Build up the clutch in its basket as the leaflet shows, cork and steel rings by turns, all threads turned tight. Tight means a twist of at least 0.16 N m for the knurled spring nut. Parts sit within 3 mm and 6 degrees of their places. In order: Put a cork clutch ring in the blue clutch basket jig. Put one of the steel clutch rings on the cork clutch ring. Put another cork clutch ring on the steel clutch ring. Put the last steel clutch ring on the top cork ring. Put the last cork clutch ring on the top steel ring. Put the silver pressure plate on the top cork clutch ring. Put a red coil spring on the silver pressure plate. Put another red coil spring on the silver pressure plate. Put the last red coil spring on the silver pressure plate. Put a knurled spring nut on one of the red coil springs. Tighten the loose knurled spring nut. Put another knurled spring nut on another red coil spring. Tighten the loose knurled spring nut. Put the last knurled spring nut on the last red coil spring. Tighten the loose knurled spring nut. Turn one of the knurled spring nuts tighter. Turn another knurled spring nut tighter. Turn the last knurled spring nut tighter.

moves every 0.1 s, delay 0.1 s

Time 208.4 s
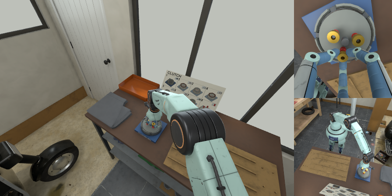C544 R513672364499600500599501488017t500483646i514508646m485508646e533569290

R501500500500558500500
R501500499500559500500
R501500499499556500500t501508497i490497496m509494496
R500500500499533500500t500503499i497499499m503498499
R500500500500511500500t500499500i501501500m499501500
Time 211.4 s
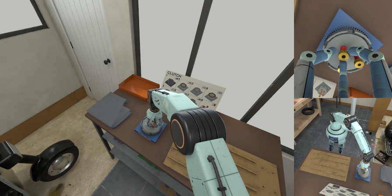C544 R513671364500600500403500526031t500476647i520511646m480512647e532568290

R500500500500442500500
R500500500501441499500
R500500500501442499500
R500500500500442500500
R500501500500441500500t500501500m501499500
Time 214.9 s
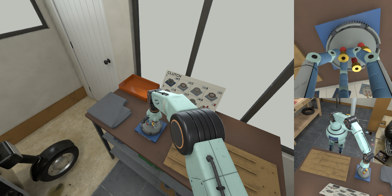C544 R513673364501600500500500600017t500485647i515508647m486510646e532569290

R502500501500559501500i484495492m509491494
R502500501500559501500
R502500500499559500500t501511494
R502500500499559500500
R502500500500558500500
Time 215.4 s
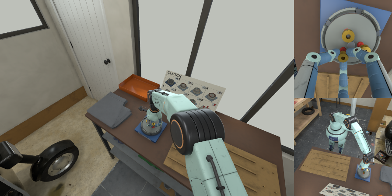C544 R513673364500600499590501544017t500484647i515508647m486510646e532569290

R502500500500560500500t501512495i486496494
R502499499499559500500
R501500499499558500500
R501500499500558500500
R501500499500554500500t501509496i489496495m508494496
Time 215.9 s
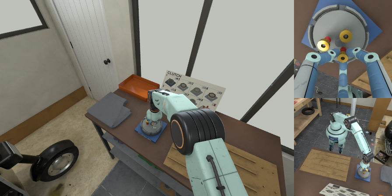C544 R513673364499600500578501437017t500484647i514508647m485509646e532569290

R501500499499533500500t500503499i496499499m503498499
R501500499499511500500t500499500i501500500m499500500
Rt500497500i503501500m498501500
Rt500495500i504503500m496502500
R500500500t500494499i506504500m494503500
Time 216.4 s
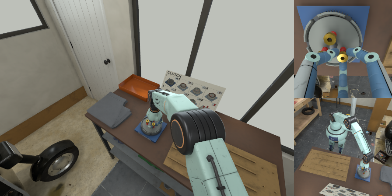C544 R513673364499600500546500411022t500481647i516508647m483510646e533569290

Ri504503500m497501500
Rt500498500
R500499500500496500500
R500498500501475500500
R500497500501453500500t500501500
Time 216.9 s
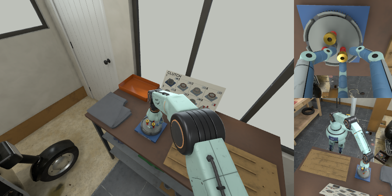C544 R513673364499600500553500415032t500476647i520512647m479512646e533569290

R500497500500443499500
R500499500500442499500
R500500500500441500500
R500500500500441500500
R500500500501442500500
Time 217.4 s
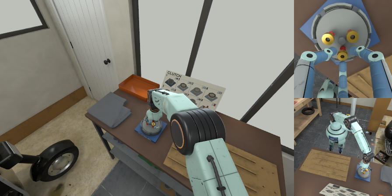C544 R513672364500600500600500506031t500477647i520512647m479512646e532569290

R500500500501441500500
R500500500500441500500
R500501500500441500500
R500501500500441500500
R500500500500441500500
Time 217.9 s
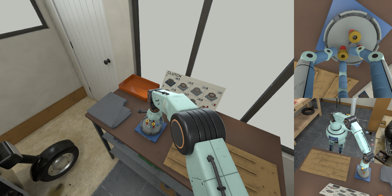C544 R513672364500600500537500593031t500477647i520512647m479512646e532568290

R500500500500441499500
R500500500501442499500
R499500500500441500500
R500499500500441500500
R500500500500441500500
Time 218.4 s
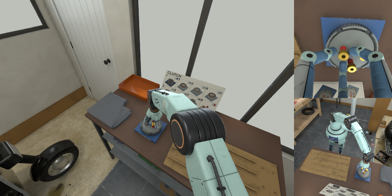C544 R513672364500600500432500573031t500477647i520512647m479512646e532568290

R500500500501442500500
R500501500501441500500m500501501
R500500500500441499500
R500500500500441499500
R500500500500441500500
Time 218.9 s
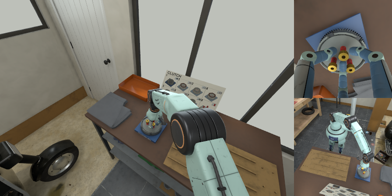C544 R513672364500600500405500470031t500477647i520512647m479512647e532568290

R500500500501442500500
R500500500501441500500t500502499i499499499m502499499
R500502500500442500500t500501500i499499500m501499500
R500504500500445500500t500505500i496498500m505497500
R500503500501465500500
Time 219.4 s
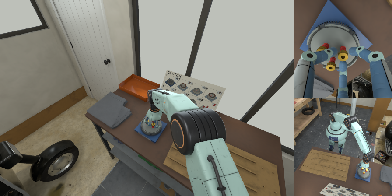C544 R513673364500600500485500401028t500478647i519511646m481511647e532569290

Rt500505500i496498500m505497500
Rt500505500i496497500m501500500
Rt500501500i496497500
Rt500500499i498499500
Rt500505498i495497498m508495497
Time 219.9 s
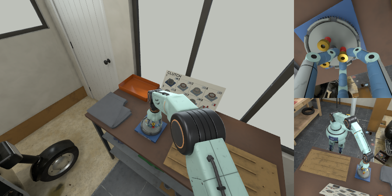C544 R513673364499600500504500400020t500482647i515509647m483509647e532569290

R500500500t500509496i492495495m512493494
Rt500509496i491495495
hold
hold
R500500500500524500500
R500500500499549500500
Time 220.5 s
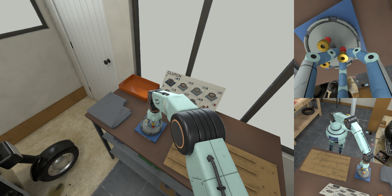C544 R513673364500600501490501401018t500484646i514508646m485509647e532569290

R500499500499559500500t500508497i491495495m511492495
R500500500500558500500t500510496i489494494m512491494
R500500500500558500500i487494493m513490493
R501500500499559500500t500510495
R501500500499558500500
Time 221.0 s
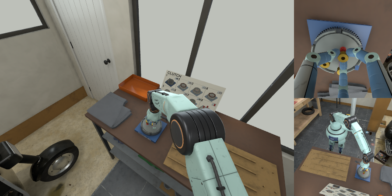C544 R513673364500600500406500466017t500484646i514508646m486510647e532569290

R501500500500559500500
R500499500500560500500
R500500500500559501500
R501500501500558501500
R501500500499559501500i486494493m511488493
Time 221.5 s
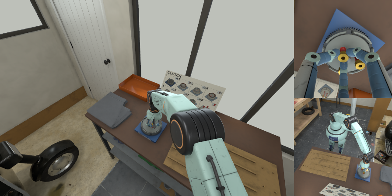C544 R513673364500600501428500570017t500484646i515508647m486510647e532569290

R501500500499560500500
R501500500499559500500
R501500500500559500500
R501500500500559500500
R501500500499559501500i484496492m510489493
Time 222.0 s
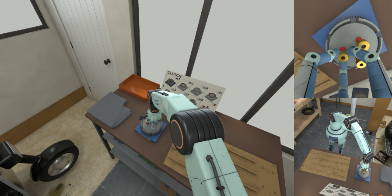C544 R513673364500600500533500594017t500484646i515507646m486509647e532569290

R501500500499559501500
R501500500499559500500
R501499500500559500500
R501500500500558500500
R501500500499559500500
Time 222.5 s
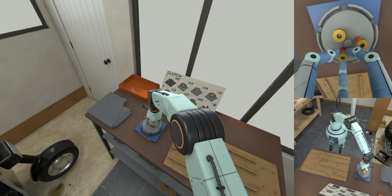C544 R513673364500600500599500511017t500483646i514508646m485508647e532569290

R501500500499558500500
R501500499499558500500
R500499499500558500500i487495494m513491493
R500500500500554500500t500508497i491496496m510493495
R500500500500534500500t500503499i497499499m503498499
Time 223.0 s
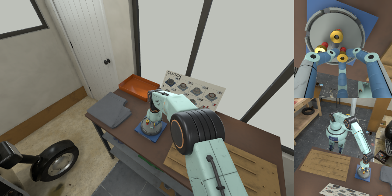C544 R513673364500600500555500416017t500483646i513508646m484507647e532569290

R500499500500512500500t500499500i501500500m499500500
R500500500t500497500i503502500m497501500
Rt500495499i504503499m496502499
Rt500495500i505503500m495503499
Rt500497500m497503500
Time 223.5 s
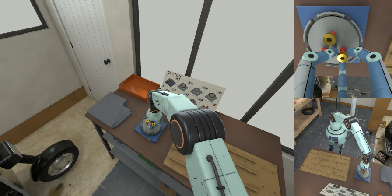C544 R513673364500600500546500411027t500478646i518511646m480510647e532569290

Rm499502500
R500499500500496500500
R500498500500477500500
R500497500500457500500
R500497500500449500500
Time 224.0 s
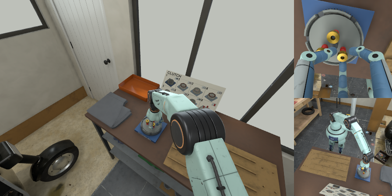C544 R513672364500600500574500432031t500477647i520512646m479512647e532569290

R500499500501448500500
R500500500501447500500
R500500500500447500500
R500500500500446500500
R500500500500447500500
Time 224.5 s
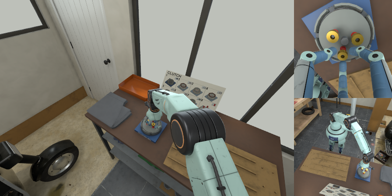C544 R513672364500600500596501528031t500477647i520512646m479512647e532569290

R500500500501448500500
R500501500501447500500
R500501500500447499500i502500501
R500500500500447499500
R500500500500446500500
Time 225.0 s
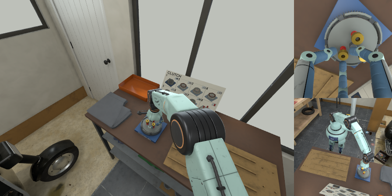C544 R513672364500600500528500596031t500477647i521512647m479512647e532569290

R500500500500446500500
R500500500500446500500i501499500
R499500500500446500500
R500500500501447500500
R500500500501447500500
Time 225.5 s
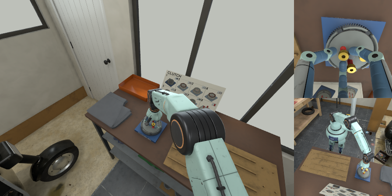C544 R513672364500600500431500573031t500477647i520511647m479512647e532568290

R500500500500448499500
R500501500500446499500t500501500i499500500m501502500
R500503500500446500500t500504499i494497498m505499499
R500503500500451500500t500507497i490495496m509495496
R500502500500470500500t500509496i488493494m512493495
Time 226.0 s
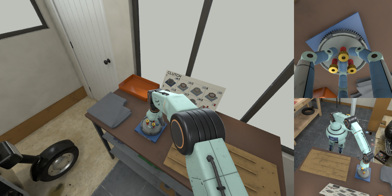C544 R513673364500600500401500483022t500480645i516509645m483510645e532569290

R500501500500489500500t500502501i503501501m498502501
Rt500496502i502501501m499502501
Rt500500501i496498499m505499499
Rt500505497i490495496m510495496
Rt500507496i490494495m511494495
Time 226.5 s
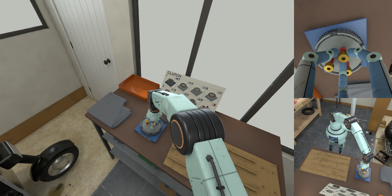C544 R513673364500600500404500473019t500483645i515509645m484509645e532569290

Ri490494495
R500500500500504500500i490495495
R500500500500525500500
R500500500500547500500
R501499500500556500500
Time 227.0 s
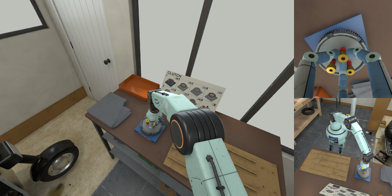C544 R513673364500600500401500510018t500483644i515508645m485509645e532569290

R501499501500558500500i490496495
R501500501499558500500
R501500500499559500500t500505498i488497495m507492495
R501500500499560501500
R501500500500559501500
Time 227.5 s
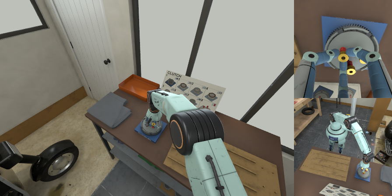C544 R513673364500600500465500594018t500483644i515507645m485508645e532569290

R501500500500559500500
R501500500499559500500i488498495m508495496
R501501500499558500500
R501500500499557500500i487499494
R501499500500549500500
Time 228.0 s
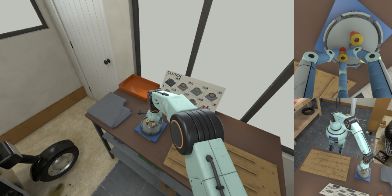C544 R513673364500600500569500573018t500483645i515507645m485508645e532570290

R501500500500539500500
R501500500500535500500i488499495
R501500500499534500500
R501500500499534500500i487503495m507492495
R501501500499534500500i486503495m507491495
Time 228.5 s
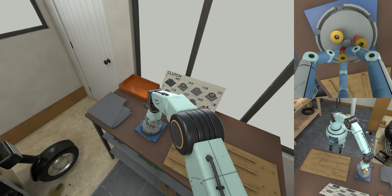C544 R513673364500600500599500512018t500483645i515505645m486510645e532569290

R501500499500534500500
R501500499500534500500i490499496
R500500500500534500500i490498496m506492496
R500500500500534500500
R500500500500534501500
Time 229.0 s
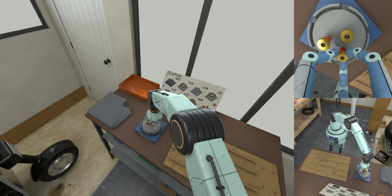C544 R513673364500600500586500450018t500482645i514508645m486510645e532569290

R500500500499534501500m505490496
R500500500499535500500
R499500500500532500500i493497496m503487496
R499500500500520500500
hold
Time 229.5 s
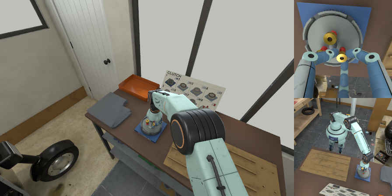C544 R513673364499600500547500412018t500481645i514507644m485508645e533569290

hold
Rt500505498i493499497m504494497
Rt500502499i498500499m501498499
Rt500499500i501501500m499501500
Rt500497500i503501500m497501500
Rt500495500i504502500m496502500
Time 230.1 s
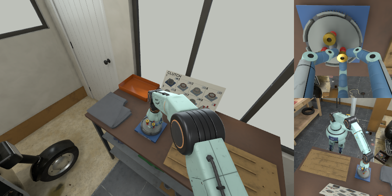C544 R513673364499600500546500411022t500480645i515508644m483510645e532569290

Rt500493501i508505501m493504501
Ri507505502
hold
R500498500t500498501
R500492500i501501500
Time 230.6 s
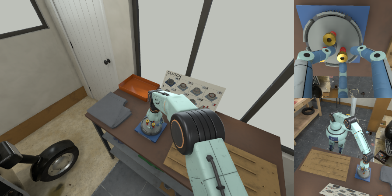C544 R513673364499600500546500411037t500473646i523513646m477513646e533569290

R499486500500497500500t500504500i497498500m503498500
R497486501500480500500t500504499i496498499m504498499
R495489503500461500500t500503500i498499500m502499500
R494494505501450500500t500503499i497498499m503498499
R493499505501447500500t500499501i501500501m499501501
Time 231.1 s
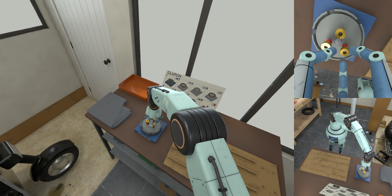C544 R511667365499600500584501445031t500477646i520512646m480512646e532567289

R493500505500445499500t500503499i496497499m504498499
R493500504500445499500t500499501i501501501m499501501
R493500504501445500500
R494500504501445500500i502501501m498501501
R494501504500445500500
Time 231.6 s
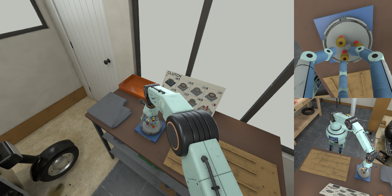C544 R507667368500600500589500546031t500476647i520512647m480512647e529571291

R493501505500445500500
R492501505500445500500
R493502504500446500500
R495506504500457500500
R496511503500469500500
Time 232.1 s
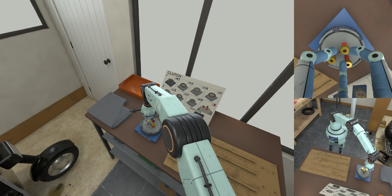C544 R504668370500600499511501599031t500476647i521511647m480512647e527578292

R498513502501484500500
R500513500t500506500i495498500m504497500
R500507499500500500500
Rt500506500i495497500m503498501
Rt500506500i495497500m498500501
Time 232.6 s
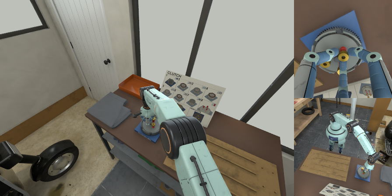C544 R503673371501600500496500600021t500482647i516510647m484509646e526581293

Rt500506499i499499499m498501500
R501502500t500503498i496498498m503498499
Rt500506496i491495495m509494496
Rt500510495i486492493m513492494
Ri486492493
Rt500510495
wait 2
R500502500500513501500
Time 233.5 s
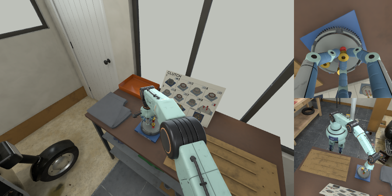C544 R503673371501600500496500600017t500484646i515509646m486509646e527581293

R500502500500525501500
R500501500499530500500
R500501500499531500500i485495493m509490494
R500501500500530501500
R500501500500530501500i484497492
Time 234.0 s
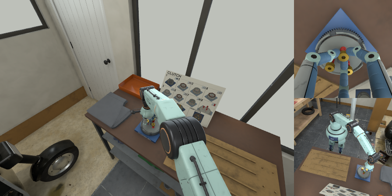C544 R503673370500600500541500591017t500484646i516507647m487510646e527580293

R500501500499530500500
R500501501499530500500
R500501501500530500500i483498493m508488494
R501501500500529500500
R501501500500530500500i483501494m507486494
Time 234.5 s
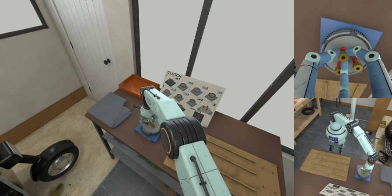C544 R503673371500600500584500555017t500484646i516505646m488512646e527581293

R501501500500530500500
R500501499500530500500m504484495
R500501500500530500500
R501501500500530500500
R500501499500527501500
